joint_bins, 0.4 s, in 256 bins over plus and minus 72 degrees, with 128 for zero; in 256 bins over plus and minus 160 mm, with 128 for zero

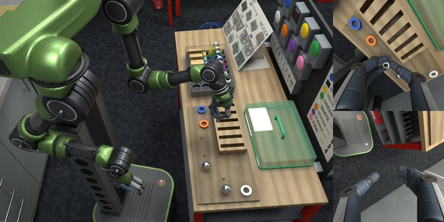R joints 3 -50 138 0 -108 0, 170 -225 957, 35 -2 -94, 94 -4 35, 40, tips 0 -29 145, 12 28 146, -12 28 146. L joints -7 -3 122 16 -85 159, 464 145 1039, -5 1 -100, 85 -52 -5, 2, tips 0 9 145, 12 -10 146, -12 -10 147. Torso joints 769. Base. Camera 468 -673 2077, -18 60 -78, 98 21 -6

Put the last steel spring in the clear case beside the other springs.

128 128 128 128 128 128 80 128 128 128 128 128 128 128 128 128 159 122 135 132 124 121 0 128 128 128 128 128 128 128 128 128 128 128 128 128
